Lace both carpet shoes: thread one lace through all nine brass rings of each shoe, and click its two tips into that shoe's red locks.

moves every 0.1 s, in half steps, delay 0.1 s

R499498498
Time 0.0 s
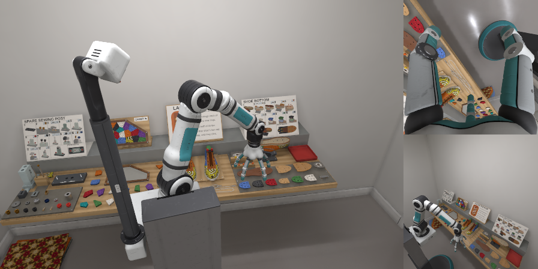C532 R560722512500600500403500477158t500410647i585472647m553573647r447573647l415472647e495597464

Ri502499499l498499499
Ri510497495l490497495
Ri519494489l481494489
Ri518494489l482494489
Ri516495489l484495489
Ri512496491l488496491
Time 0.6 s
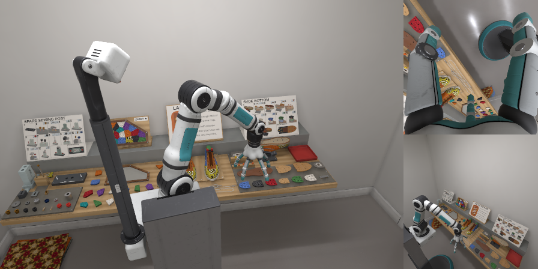C532 R560722512500600500403500477158t500410647i606466635m553573647r447573647l394466635e495597464

hold
hold
R498500501500502500500
R497496513504510499500t500504500m498497500r502497500
R498492525509522498500t500507500m496494500r504494500
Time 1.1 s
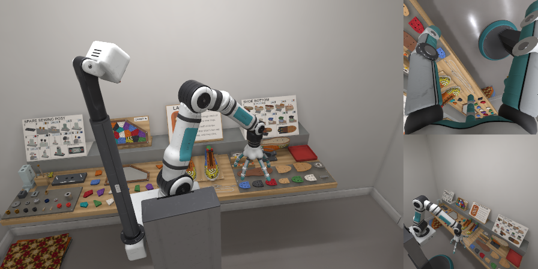C532 R560722513500600500402500478158t500410647i613463629m553573647r447573647l387463629e495597464

R496488542513538497500t500510500m494492500r506492500
R497486559517554499500t500510500m494492500r506492500
R496482576524568501500t500509500m494492500r506492500
R494480590529580504500t500506500m494492500r506492500
R492478597535586510500t500505500m494491500r506491500
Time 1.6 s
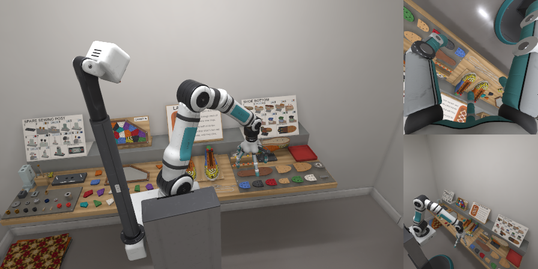C532 R559718531506598518406499533131t500426647i613463629m543559647r457559647l387463629e493597466

R492478600536588515500t500505500m494491500r506491500
R494478599537586519500t500507500m494491500r506491500
R495478595536582522500t500508500m493491500r507491500
R497482581533570522500t500508500m493491500r507491500
R495484566528556518500t500508500m493491500r507491500
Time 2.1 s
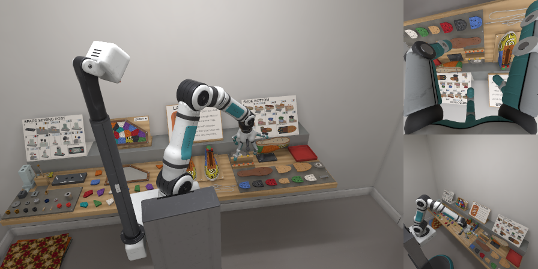C532 R558712558512590541456467584102t500437647i613463629m533546647r467546647l387463629e493598470

R497488547520540515500t500508500m493491500r507491500
R497492531515526511500t500508500m493491497r507491497
R499496514508514506500t500508500m493490493r507490493
Rt500509500m493490489r507490489
Rt500510499m494491489r506491489
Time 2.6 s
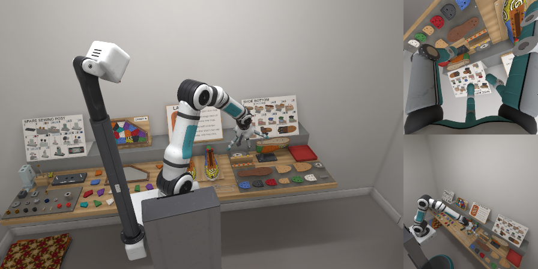C532 R558711566515586548479455587072t500448647i613463629m523532642r477532642l387463629e493599472

Rt500511494m494492492r506492492
Rt500511490m494492496r506492496
R499498498t500511488m494492499r506492499
Rt500510492m494491500r506491500
Rt500510496m494491500r506491500
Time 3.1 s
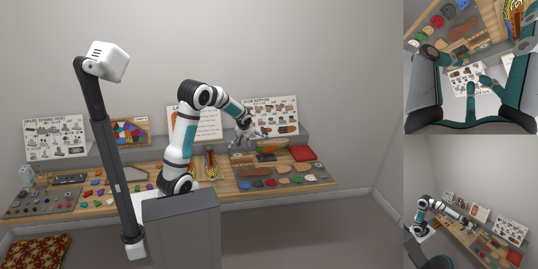C532 R558711566515586548479455587036t500467634i613463629m513518633r487518633l387463629e493599472

Rt500508498m497495499r503495499
Rt500507499m497496499r503496499 B501502499
Rt500505500 B504509497
Rt500506500m499499500r501499500 B510520494
Rt500505500 B516532490
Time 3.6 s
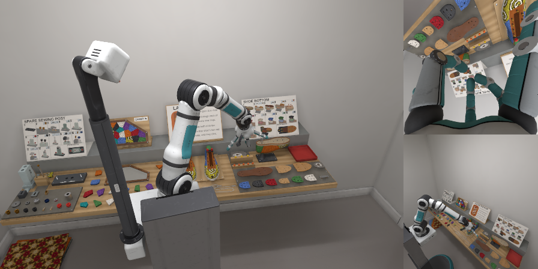C532 R556711565515586548480455587018t500478633i613463629m509512632r491512632l387463629e489599473

Rt500505499 B522542486
Rt500503500 B526549484
Rt500502499i499501501m498498499r502498499l501501501 B528554482
Rt500500501i500501500m499500500r501500500l500501500 B529556481
Rt500501500i500500499l500500499 B529556482
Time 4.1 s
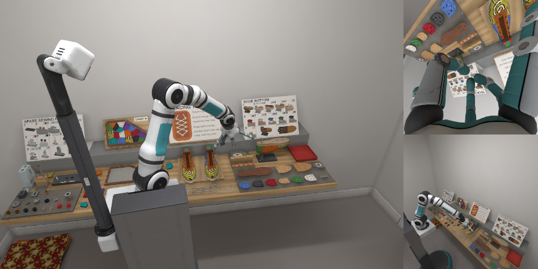C532 R536710568518586547484455588013t500483632i612464630m508511632r492511632l388464630e469599477

Rt500504498i498500501m499498499r501498499l502500501 B527553483
Rt500502500i501499499m501500501r499500501l499499499 B524547485
Ri501500500l499500500 B520538487
Ri501500499l499500499 B515528491
B508516494
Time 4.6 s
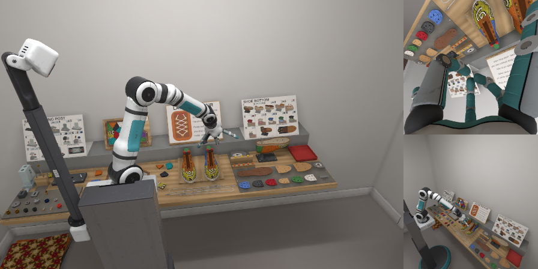C532 R515710572521586546490455589012t500485633i614463628m508511633r492511633l386463628e441599486

Rm500501500r500501500
Ri503499497l497499497
Ri504499496l496499496
hold
Ri504499496l496499496
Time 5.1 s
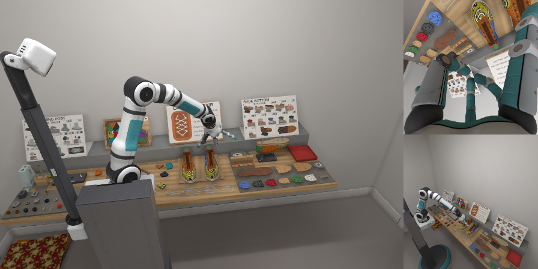C532 R516711571521586546490455589013t500485633i610464632m508512633r492512633l390464632e440599486

hold
hold
hold
hold
R499502498
R499512498e500514500
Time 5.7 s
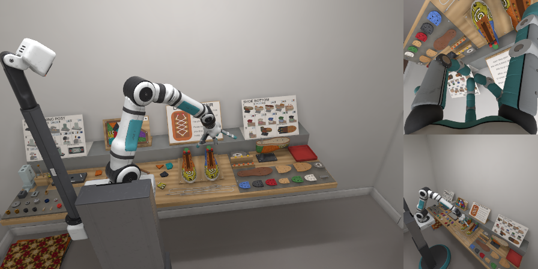C532 R515711572521586546490455589013t500485633i611464631m508512633r492512633l389464631e440599487

R499524498e499528498
R499536498e499540498
R499542498e500544500
R499552498e503546503
R499550498e504544505
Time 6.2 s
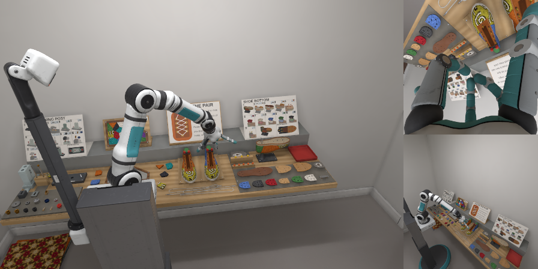C532 R515722572521586546490455589013t500485633i611464631m508512633r492512633l389464631e440609487

R499544498e501542502
R499540498e500542500
R499540498e500542500
R499538498e500540500
R500536497e499540498
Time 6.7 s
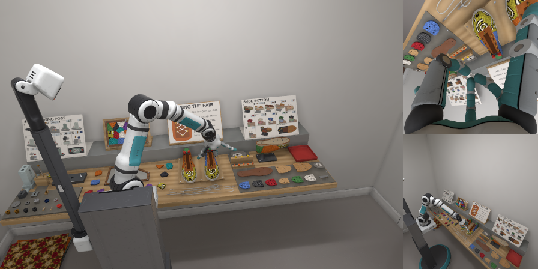C532 R515733572521586546490455589013t500485633i611464631m508512633r492512633l389464631e440621487

R500540497e500542500
R499538498e500542500
R499538498e500540500
R499538498e500540500
R499540498e500542500
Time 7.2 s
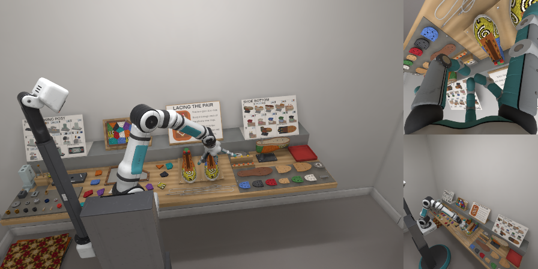C532 R515744571521586546490455589013t500485633i611464631m508512633r492512633l389464631e440632487

R499540498e500542500
R499538498e500542500
R499538498e499540498
R499534498e499540498
R499528498e496538495
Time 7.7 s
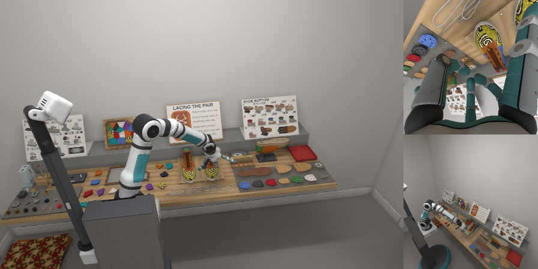C532 R515754571521586546490455589013t500485633i611464631m508512633r492512633l389464631e440641487

R499516498e496526495
hold
hold
hold
hold
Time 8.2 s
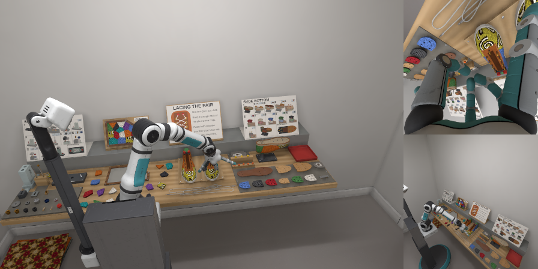C532 R515757572521586546490455589013t500485633i611464631m508512633r492512633l389464631e439646487

hold
R495494497
R489490496498500501500
R475498492495502504500
R461512491492504506500
R443524488489506509500
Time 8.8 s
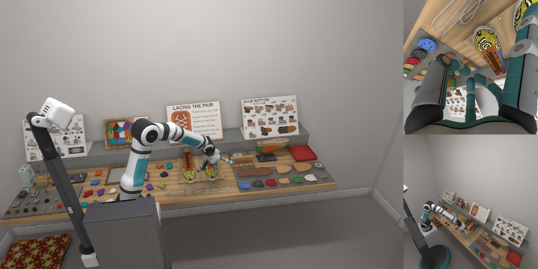C532 R512757570519588544492457590013t500485633i611464631m508512633r492512633l389464631e437645486

R429536483486506511500
R417544481483508514500
R410546479482510515500
R407548478482510515500
R407548478480512514500
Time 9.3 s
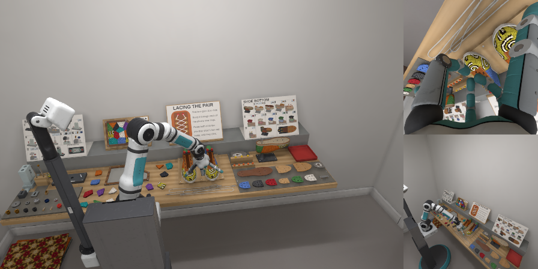C532 R493767566512594531502468595013t500485633i611464631m508512633r492512633l389464631e433644487

R406550477480512514500
R404550478480512514500
R405550480480512514500
R407550478479514515500
R408548477479514512500
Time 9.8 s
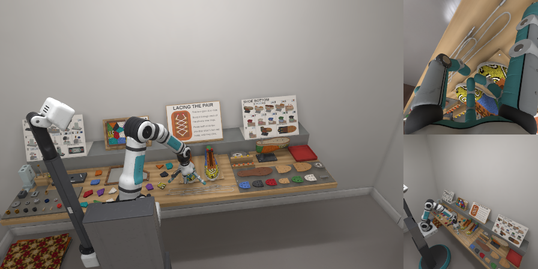C532 R467781561503599513516487598013t500485633i611464631m508512633r492512633l389464631e430645492

R410546479479514512500
R419542481482512510500
R433538485484512508500
R454536489489508506500
R471536493494504505500
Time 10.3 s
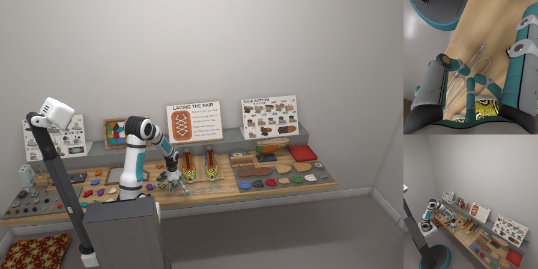C532 R443794555494600494529508595013t500485633i611464631m508512633r492512633l389464631e427650503

R486534496
R497528497
R500516497
hold
hold
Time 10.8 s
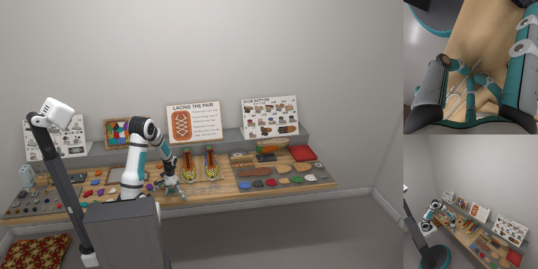C532 R440801554492599492530510595013t500485633i611464631m508512633r492512633l389464631e428652508

hold
R502500499
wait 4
R500498497
R500496497
hold
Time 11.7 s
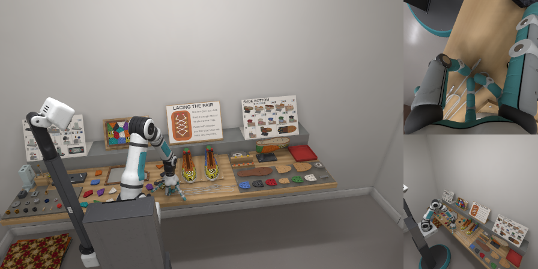C532 R440801554492599492530510595013t500485633i611464631m508512633r492512633l389464631e428653508

hold
hold
R496508498498502501500
R493516498
R494518499498500501500
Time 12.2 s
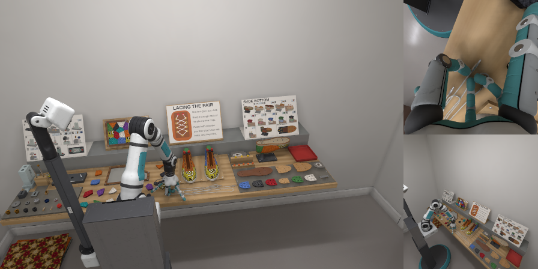C532 R440802554492599491531511595013t500485633i611464631m508512633r492512633l389464631e428653509

R499516498
hold
hold
hold
R500502497t500502500i502499498m499499500r500499501l498499498
Rt500505500m497496500r502497501
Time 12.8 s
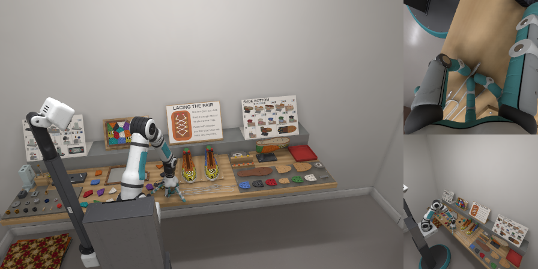C532 R439805555491599491530511595012t500486633i611464631m509511632r492511632l389464631e429655511

Rt500505500
Rt500505500m497497500r503497500
Rt500505500m497496500r503496500
Rt500501500m499500500r503496500
Rr504496501
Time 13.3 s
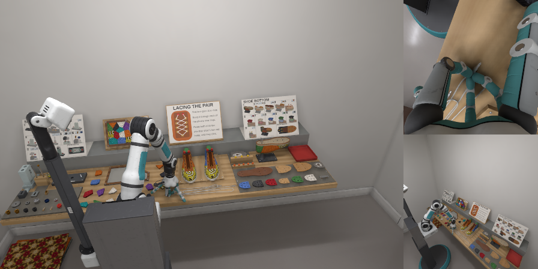C532 R439805555491599491530511595003t500492634i612464630m507508633r494507633l389464631e429655511

Rt500499499r504495502
Rr504495501
Rr504496500
Rt500503498m498499499r502501499
Rt500506496i499500501m496497497r503500497l501500501
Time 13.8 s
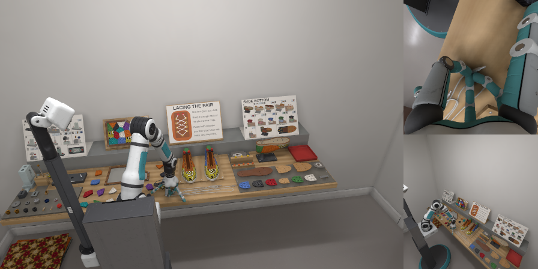C532 R439805555491599491530511595001t500489634i612464630m507508633r497501634l388464631e429655511

R499502496i495502505r503499497l505501504
R500492497t500506496i492502506l508502506
R500484497i493502506l507502505
R500476497i494502505l506502505
R500474497t500504497i494502504r503498498l506502504
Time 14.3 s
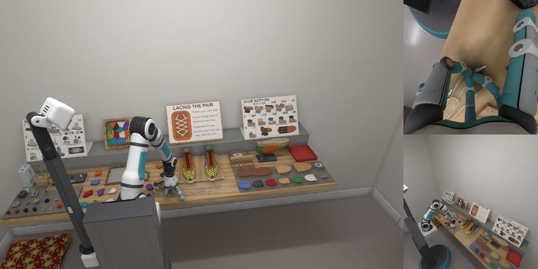C532 R439802554491599491530511595000t500491634i604466637m507508633r496503634l397466637e428653509

R502474499t500503497i499500500m498498498r502499498
R502478499i502499498l500500499
R500486497i500500499l499500499
Rr503499499l498500499
Ri499501501
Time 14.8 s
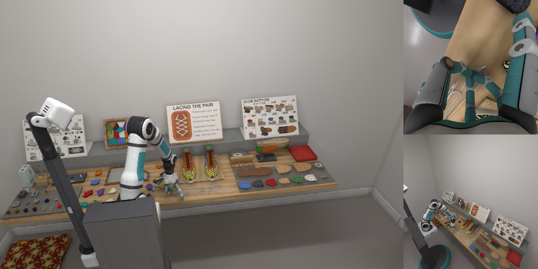C532 R439798554491599491530511595001t500491633i600467639m507508633r496503634l400467639e427651506

Ri501500500
R502496499l499500499
R506488492502500499500
R512480483505500496500
R518470472508500494500
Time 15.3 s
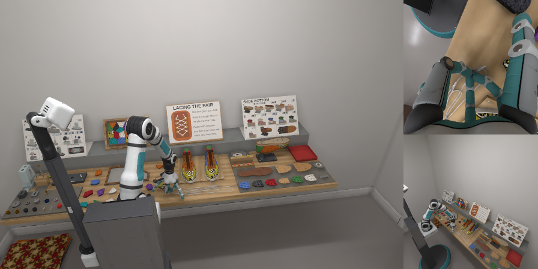C532 R441796553492599492531510595001t500491634i601467638m507508633r496503634l399467638e427649503

R523462468509498492500
R527456467508498491500
R531452472506500492500
R534444482505500493500
R539436491
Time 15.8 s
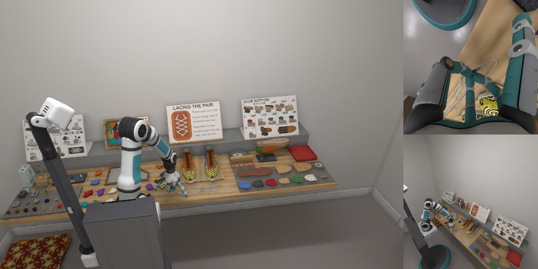C532 R448783546499600500530500595001t500491634i601467639m507508633r496503634l398467638e423642487

R540434498
R541432502t500504497m497498498l501500501
R544430506i498500501m497497498r503498498l502500502
R546430509i497501502l504501503
R551430515t500505496i496501502m496497497l505501503
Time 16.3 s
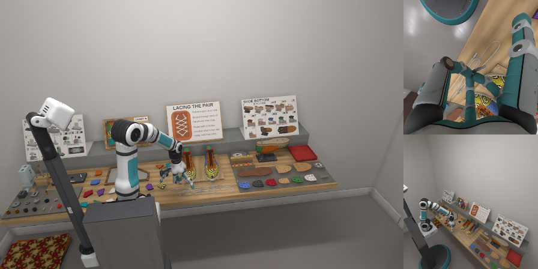C532 R460765547500600500530500595000t500491634i600467639m507508633r496502634l400468639e421640477

R552430519500502500500i495502503m496496497r504497497
R553428523i494502503l505501503
R552426525500500500500i494502503l505502503
R552426525m496497497r503498497
R552426525r504497497
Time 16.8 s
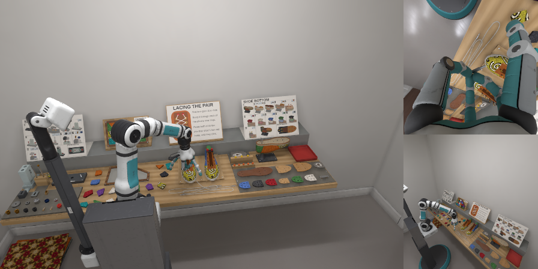C532 R474745553500600500530500595000t500491634i592470643m507508633r496502634l407470644e422640477

R550426523i498501501l502501501
R548428523r503498498
R542434520i501500500m497498497l500500499
R537444516i502499499m497497497l499499499
R526458512
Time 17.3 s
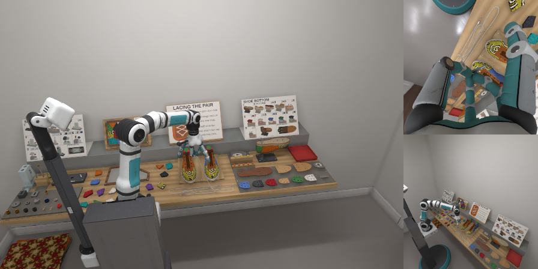C532 R486727559499600500531500595000t500491634i592470644m507508633r496502634l409470644e426641480

R518472509t500503497i504499498m497498498r502499498l496499498
R508486504i506498497l494498497
R503494500i506498496l493498496
Ri505498497r503499499
Rl496499498
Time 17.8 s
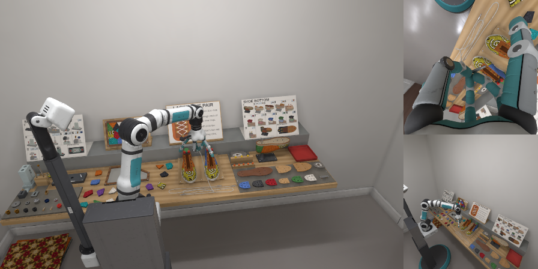C532 R488724560500600500531500595000t500490634i598468640m507508633r496503634l401468640e427642481

Ri503499499
Ri501500499l499500499
Rl499500499
Ri502499498l499500499
Ri501500499
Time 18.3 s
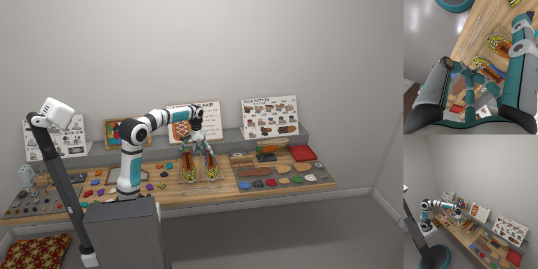C532 R488724560500600500531500595000t500490634i601467638m507508633r496502634l399467638e427642481

hold
hold
Rt500504497
Rl501500500
Ri499500501l501500501
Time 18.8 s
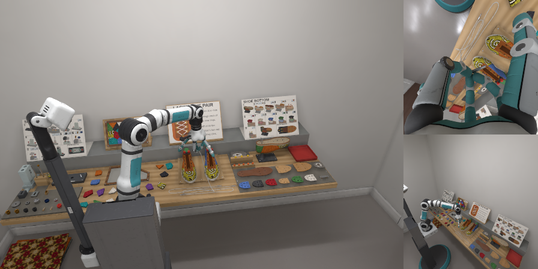C532 R488724560500600500531500595000t500490634i601467638m507508633r496502634l398467638e427642481

Rl501500501
hold
hold
hold
Rl501500500
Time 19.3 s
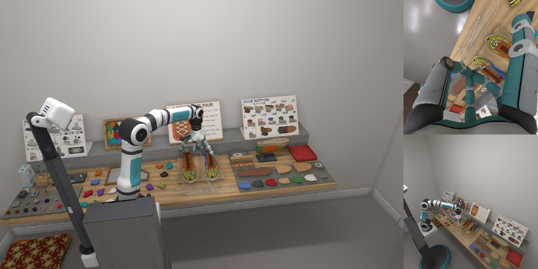C532 R488724560500600500531500595000t500490634i600467639m507508633r496502634l399467639e427642481

hold
hold
hold
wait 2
R500494497
R500484497e500486500
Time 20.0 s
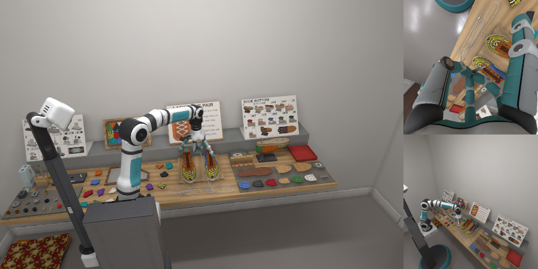C532 R488724560500600500531500595000t500490634i600467639m507508633r496502634l400467639e427642481

R499474498e500472500
R499464498e500462500
R499456498e500460500
R502446499e499458498
R500448497e499458498
